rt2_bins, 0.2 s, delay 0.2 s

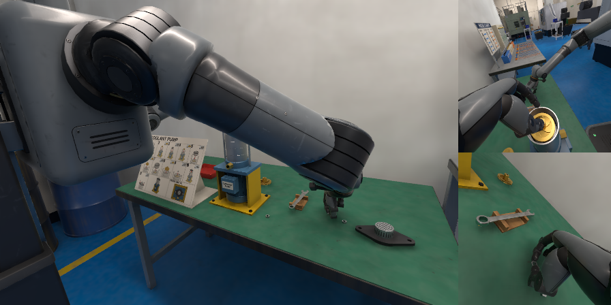R 637 -337 8, 0 0 -100, 93 37 0, 0, tips 17 35 108, 25 58 109, 6 45 64, -14 43 57. L 578 14 347, -40 -9 -91, -21 98 0, 12, tips 17 -27 124, 25 -67 125, 6 -44 75, -13 -40 66. Base. Camera -95 -498 456, 74 61 -27, 62 -78 -8

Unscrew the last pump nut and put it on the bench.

0 128 128 126 128 128 128 255 128 128 128 128 128 128 128 127 129 128 128 128 128 128 128 128 128 128 225 128 128 128 128 128 128 128 128 128 128 128 128 128 128 128
